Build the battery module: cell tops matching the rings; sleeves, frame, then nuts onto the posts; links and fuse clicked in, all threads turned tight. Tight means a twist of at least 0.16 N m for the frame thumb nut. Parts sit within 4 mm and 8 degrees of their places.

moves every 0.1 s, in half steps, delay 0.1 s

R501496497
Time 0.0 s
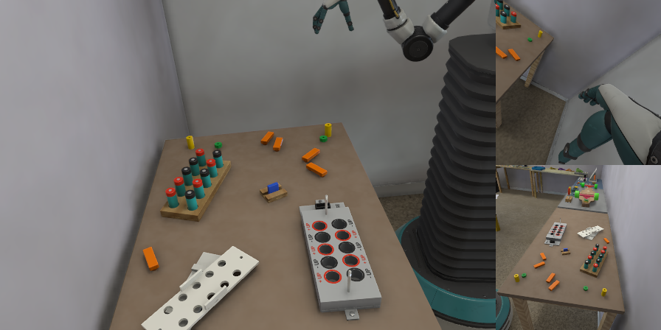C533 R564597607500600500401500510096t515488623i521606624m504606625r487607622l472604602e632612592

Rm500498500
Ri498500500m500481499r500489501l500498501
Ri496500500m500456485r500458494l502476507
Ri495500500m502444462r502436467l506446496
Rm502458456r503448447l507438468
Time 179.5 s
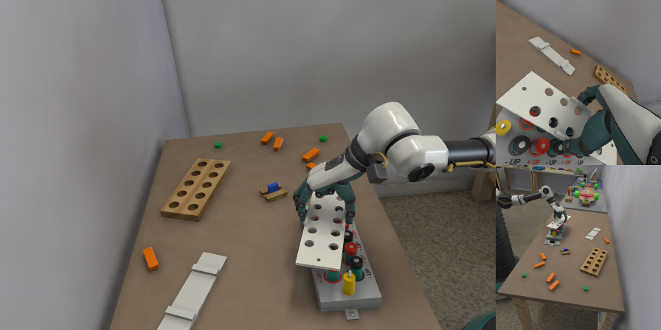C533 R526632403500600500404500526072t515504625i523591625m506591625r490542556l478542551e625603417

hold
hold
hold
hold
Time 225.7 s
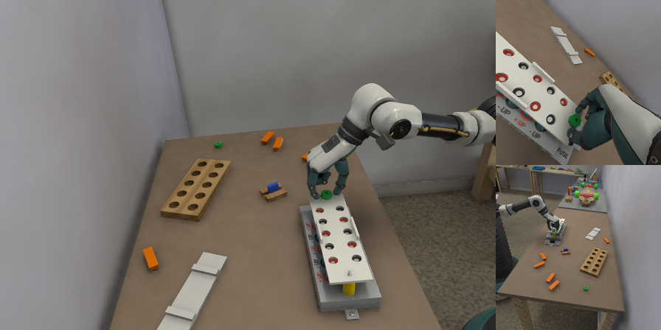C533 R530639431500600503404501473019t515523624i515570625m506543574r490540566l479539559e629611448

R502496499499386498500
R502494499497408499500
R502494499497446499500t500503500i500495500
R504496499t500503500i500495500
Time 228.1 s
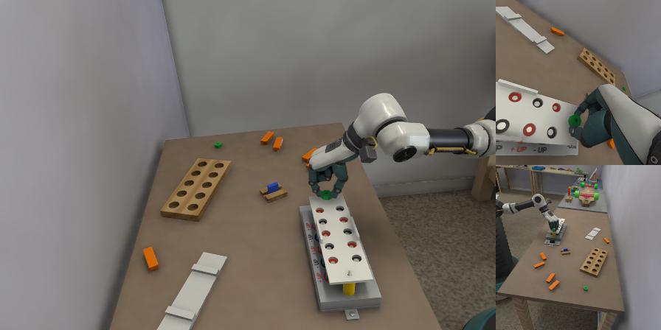C533 R530639431500600502404499529008t514530624i515561625m506545563r490542556l478542551e630611437

R503496497500546500500
R503496497500560500500
R503496497501564502500
R503496497501566502500
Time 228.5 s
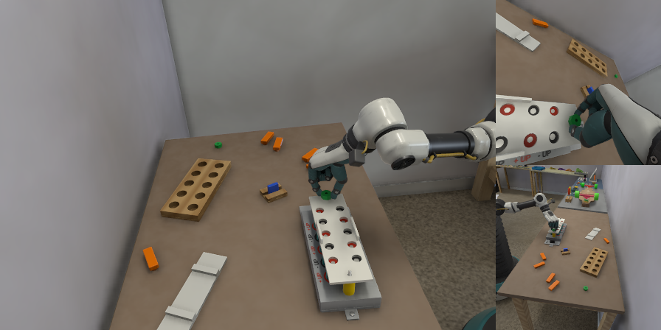C533 R530639431500600502414499552008t514530624i515562626m506545562r490542556l478542551e628609433

R503496497501566502500
R503496497500566500500
R503496497500564500500
R503496497501562502500
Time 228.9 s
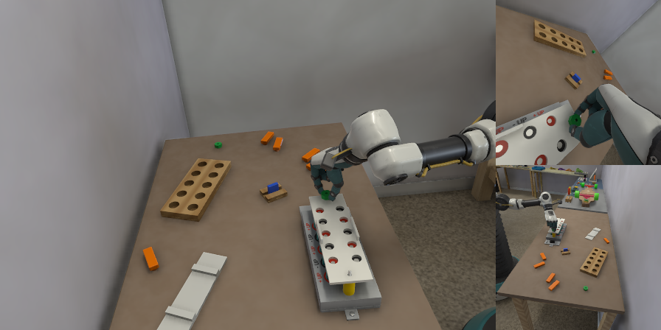C533 R530639431500600502445498583008t514531624i515562626m506545562r490542556l478542551e622601427

R503496497499560503500
R503496497498544501500
R503496497500522500500
hold
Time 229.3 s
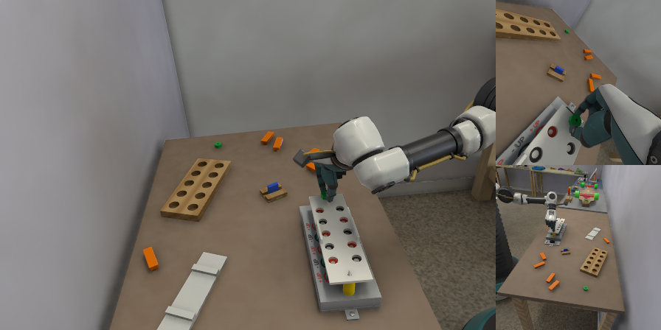C533 R530639431500600502480498598008t514531624i515562626m506545562r490542556l478542551e614588422

hold
Rt506532487i507466483r500501500
Rt503515495i503484494
Rt500499500i500501500r500499500
Rt500498500i500503500r500499500
Rt500495500i500503500
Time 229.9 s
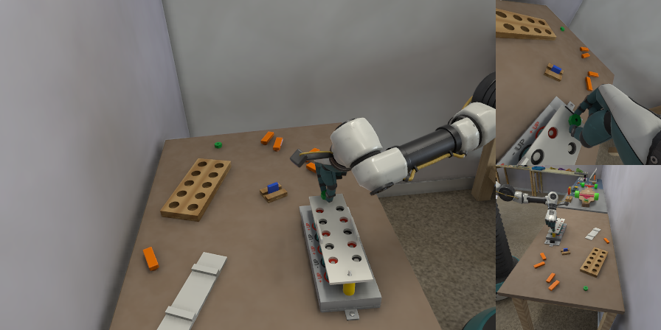C533 R530639431500600502482498598009t514530624i515564626m506545562r490542556l478542551e614586422

R502496499t501492500i500506499m500500502r500499502l500499501
Rt501495500m500499507r500499506l500499503
Rm500499508l500499503
Ri500501500m500498508l501499506
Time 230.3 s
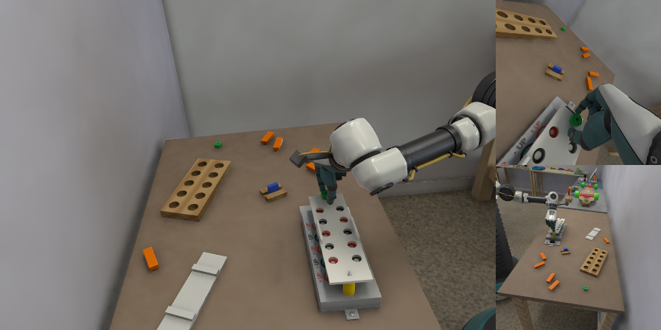C533 R530639431500600502482498598019t514523624i515570625m506545565r490541558l478541552e613586422

Ri500499500m500500505r500500502l500500503
R504494501m500500503r500500502l500500503
R504494499500484500500m500500502r500500502l500500502
R504496499500460500500r500500502
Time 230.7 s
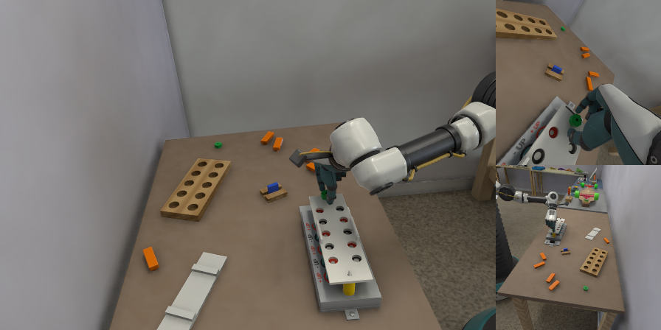C533 R530639431500600502482498598019t515523624i515570625m507543573r490540563l478540557e614586422

R504498499499442498500m500500501r500500502
R504496501499434498500r500500502l501499501
R502494499499418498500
R502498499500398500500
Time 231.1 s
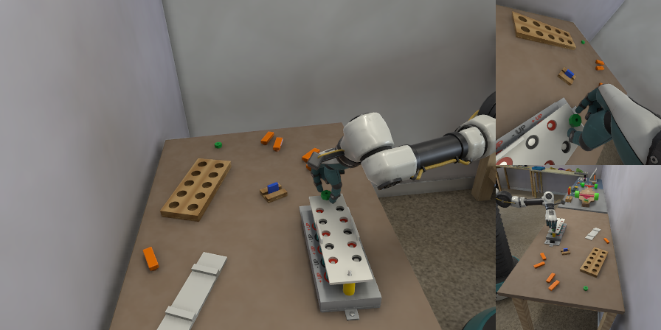C533 R530639431500600502451499587018t515523624i515570625m507543574r490540565l478540559e621599426

R502496499500384500500
R504496501500380500500
R502494499499380498500
R502496499499380498500
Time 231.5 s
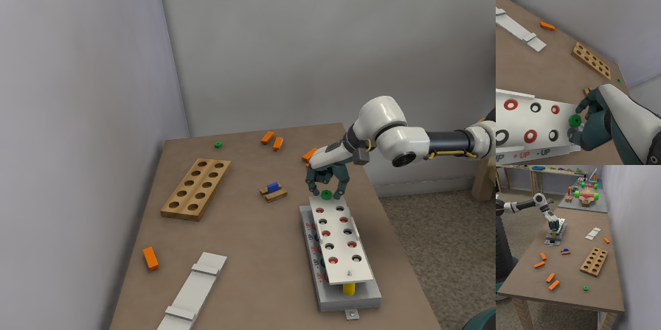C533 R530639431500600502405500531018t515523624i515570625m507543574r490540566l479539560e630611437

R500496500499380498500
R502496499499380498500t501503501i500496500
R502494499499382498500
R501494497497388497500t500503500
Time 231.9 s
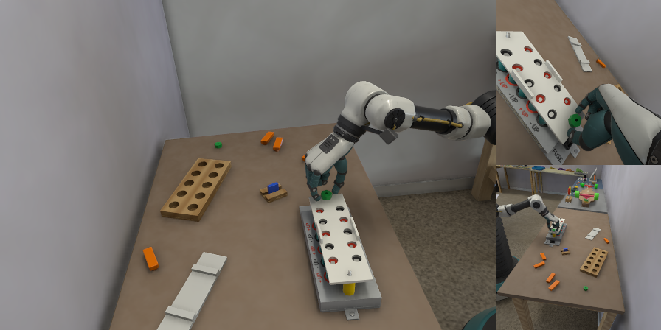C533 R530640431500600503412501453018t515524624i515569625m507543574r490540566l479539560e627610452

R501494497497420497500t500505500i500496500
R504494499497460499500i500496500
Rt500499500i500496500
R504498499i500496500
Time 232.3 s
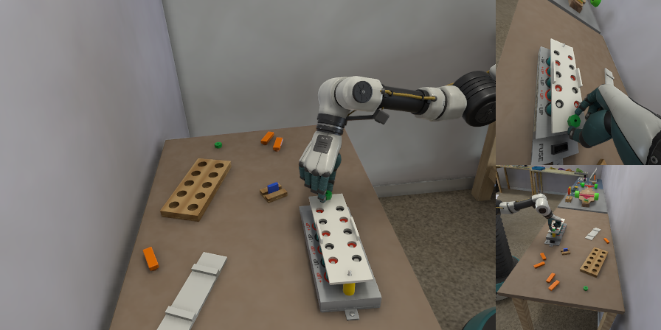C533 R530639431500600502450502413012t515527625i515564625m507543574r490540566l479539560e618600456

R502498499500518500500t500504499i500497499
R502498499500544500500t502520495i503483494m500500498r500500498l500500498
R504498501500562500500t503533488i505471487m500500497r500500497
R504496499501568502500t505538483i507465482m500500497l501500497
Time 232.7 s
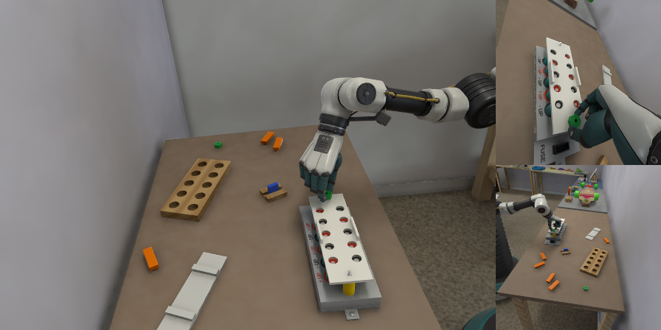C533 R530640431500600502440502420009t515528624i516562625m507543574r490540566l479539559e620603456

R503496497501568502500i506465481m500500497r500500497
R501496497501568502500m500500497r500500497l501501497
R502496499501568502500m500500497
R502496499501568502500m500500497r500500497l500500498
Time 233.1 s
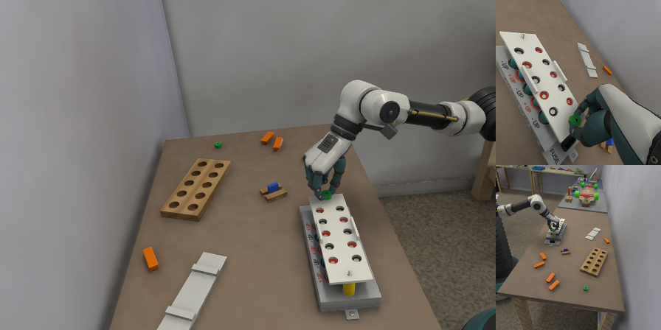C533 R530640431500600502411501455007t513530624i516562625m507543570r490540562l479539556e627610452

R501496497501570502500t507536483m500500497r500500497l500500498
R501496497501570502500
R501496497501568502500m500500497r500501497l500501498
R501496497501566502500
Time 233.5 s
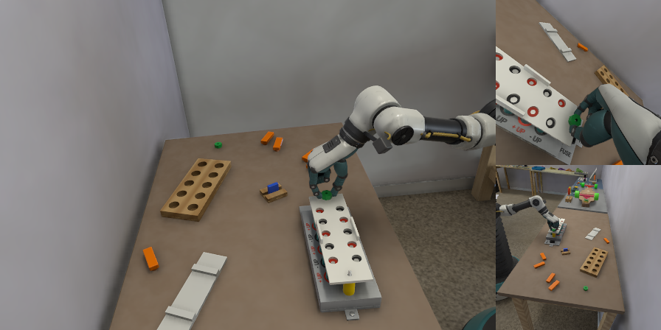C533 R530640431500600502400500500007t513531624i516562625m507544566r491540559l479540553e630612443

R501496497501550502500
R501496497500526500500m500501498r499501499l500501499
hold
hold
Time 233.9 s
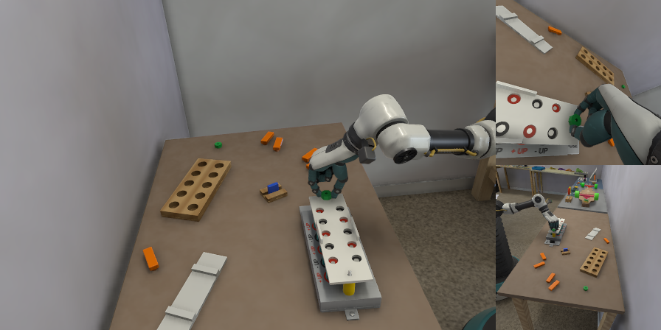C533 R530640431499600502406499533007t513531624i516562625m507544564r490541557l479541552e630611437

R501496497500522500500t508537482r500502499
R501496497501546502500
R503496497501560502500
R503496497501562502500
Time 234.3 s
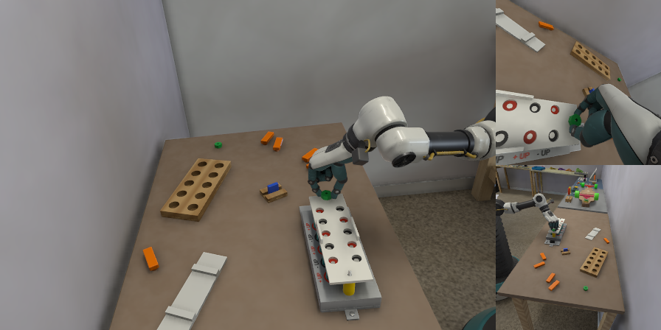C533 R530640431500600501412499547007t514531624i516562625m507545563r490543556l478541551e629609434

R501496497500562500500
R501496497500562500500
R501496497501562502500t509536483i507465482
R501496497501564502500
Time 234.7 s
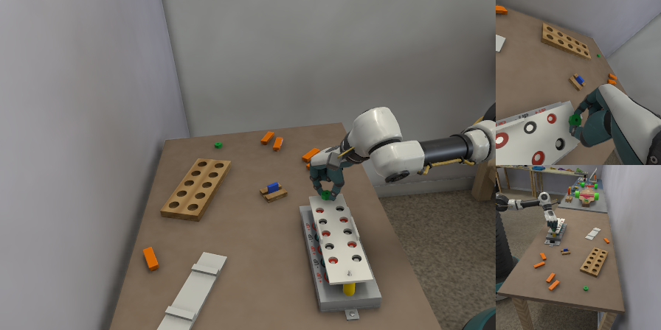C533 R530640431500600501438499578007t514531624i516562625m507545563r490543556l478541551e624603428

R501496497500562500500
R501496497500558500500
R501496497500540500500
hold
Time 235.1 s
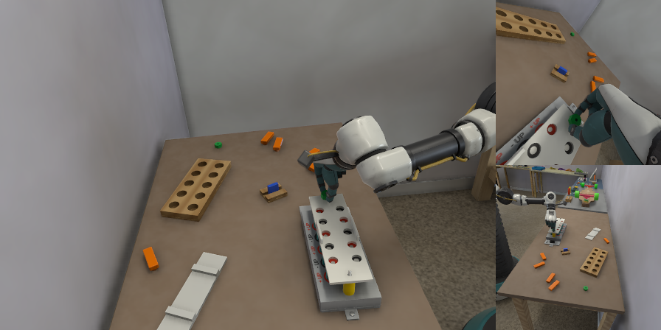C533 R530640431500600502475498597007t516531624i515562625m507545563r490543556l478541551e615590423

hold
hold
Rt503519494i503481493
R501494497t499500500i500499500
